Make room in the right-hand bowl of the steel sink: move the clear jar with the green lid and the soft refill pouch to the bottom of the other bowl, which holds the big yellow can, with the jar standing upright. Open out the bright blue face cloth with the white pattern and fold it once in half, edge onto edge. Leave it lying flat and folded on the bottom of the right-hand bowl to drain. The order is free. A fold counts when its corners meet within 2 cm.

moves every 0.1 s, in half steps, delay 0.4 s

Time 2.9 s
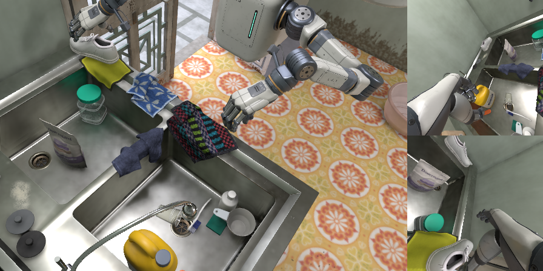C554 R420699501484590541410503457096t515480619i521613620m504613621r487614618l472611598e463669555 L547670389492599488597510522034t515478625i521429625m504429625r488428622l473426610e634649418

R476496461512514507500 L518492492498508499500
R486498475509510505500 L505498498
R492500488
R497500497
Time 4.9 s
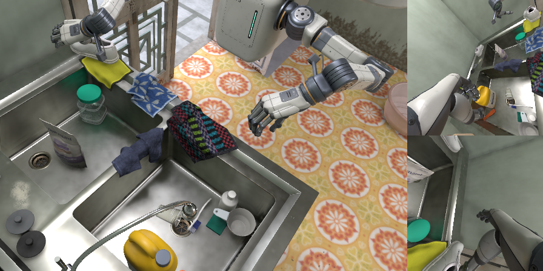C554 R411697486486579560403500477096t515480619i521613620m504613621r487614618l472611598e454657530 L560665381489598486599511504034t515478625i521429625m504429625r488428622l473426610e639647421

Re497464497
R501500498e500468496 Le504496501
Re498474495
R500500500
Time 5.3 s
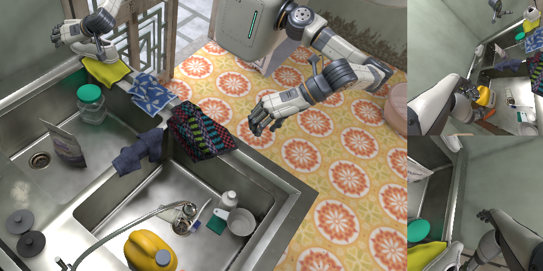C554 R411697486486579560403500477096t515480619i521613620m504613621r487614618l472611598e453649530 L560665381489598486599511504034t515478625i521429625m504429625r488428622l473426610e638647421

hold
hold
hold
Re500498500 L500502500e500504500
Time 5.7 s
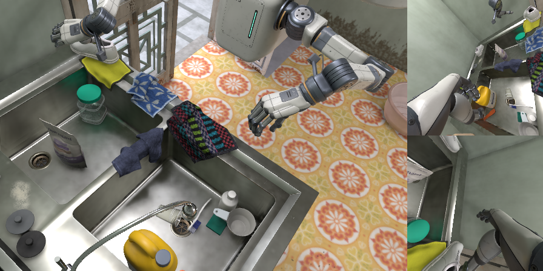C554 R411697486485579560403500477096t515480619i521613620m504613621r487614618l472611598e453644529 L560665381489598486599511504034t515478625i521429625m504429625r488428622l473426610e639646421

R500508500e501504498 L500508500e500510500
R500518500e501516498 L500516500e500518500
R498526499e500526500 L500526500e500526500
R500534500e500534500 L500534500e502532501
R500544500e501538498 L500544500e503536503
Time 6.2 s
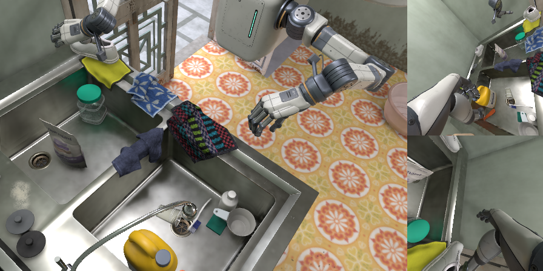C554 R411698486486579560403500477096t515480619i521613620m504613621r487614618l472611598e453645529 L560665381489598486599511504034t515478625i521429625m504429625r488428622l473426610e639647421

R500542500e501538498 L500542500e503536503
R500538500e500538500 L500540500e502536501
R500536500e500538500 L500536500e500536500
R500538500e500536500 L500538500e500536500
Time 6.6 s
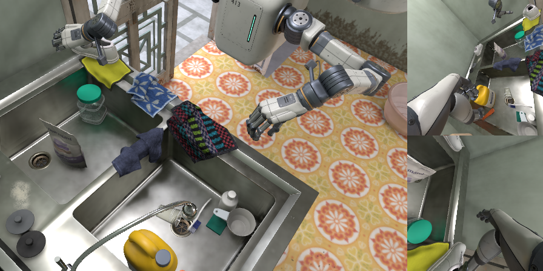C554 R411705486486579560403500477096t515480619i521613620m504613621r487614618l472611598e453651529 L560672381489598486599511504034t515478625i521429625m504429625r488428622l473426610e639653422

R500538500e500536500 L500538500e500536500
R500534500e500536500 L500536500e500536500
R500534500e500534500 L500532500e500536500
R500536500e500536500 L500534500e500536500
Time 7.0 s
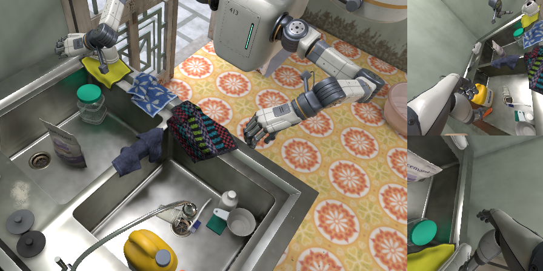C554 R411713486486579560403500477096t515480619i521613620m504613621r487614618l472611598e453660529 L560681381489598486599511504034t515478625i521429625m504429625r488428622l473426610e639661422

R500534500e500536500 L500536500e500536500
R500536500e500536500 L500538500e500536500
R500534500e500534500 L500532500e500536500
R500534500e500534500 L500532500e500536500
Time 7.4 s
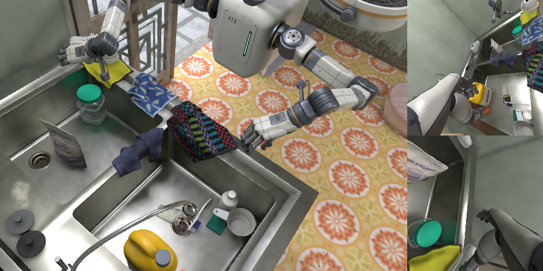C554 R411721486486579560403500477096t515480619i521613620m504613621r487614618l472611598e453667529 L561688381489598486599511504034t515478625i521429625m504429625r488428622l473426610e639669422

R500534500e500536500 L500534500e500536500
R500538500e500538500 L500538500e500536500
R500536500e500536500 L500538500e502534501
R500536500e500536500 L500536500e502536501
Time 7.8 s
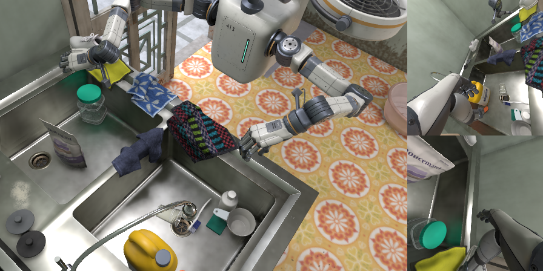C554 R411729486486579560403500477096t515480619i521613620m504613621r487614618l472611598e453675529 L561696381489598486599511504034t515478625i521429625m504429625r488428622l473426610e639677422

R500534500e500536500 L500534500e500538500
R500536500e500536500 L500536500e500538500
R500536500e500536500 L500536500e500538500
R500540500e500538500 L500540500e500540500
